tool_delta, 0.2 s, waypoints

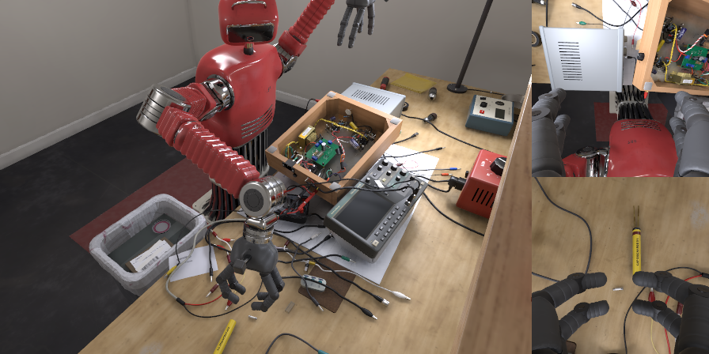R -47 656 373, -15 89 -42, -94 0 34, 27, tips 18 -22 131, 18 21 131, -18 21 131, -18 -21 130. L 279 347 1103, 0 100 0, -58 0 -81, 126, tips 18 74 147, 18 -74 147, -18 -74 147, -18 74 147. Camera 1535, -1 64 77, 100 1 0

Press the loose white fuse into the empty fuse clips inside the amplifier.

R492498521502500498501t500500500i500501500m500501500r500500500 L500500500
